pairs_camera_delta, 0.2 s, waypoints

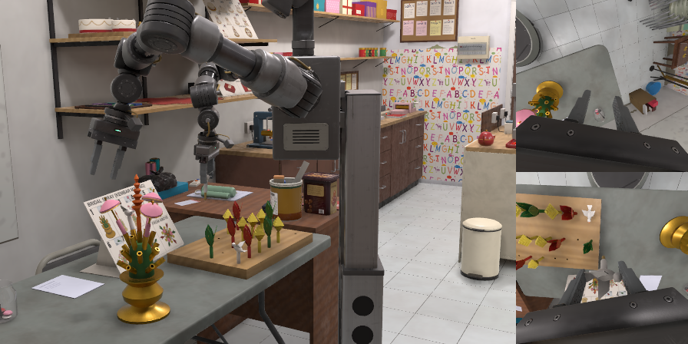R -177 19 2105, -5 96 27, -27 25 -93, 57. L -373 0 1470, -27 96 4, -84 -22 -50, 41. Base. Camera 769, -2 -98 -19

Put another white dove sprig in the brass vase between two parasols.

R: position x=-5 y=-3 z=-23 rotation rx=+0.5 ry=-9.4 rz=-1.7 grip=-10 | L: position x=+0 y=+1 z=+0 rotation rx=+0.0 ry=+0.0 rz=-0.1 | base forward=+0 left=+0 turn_left=+0.0
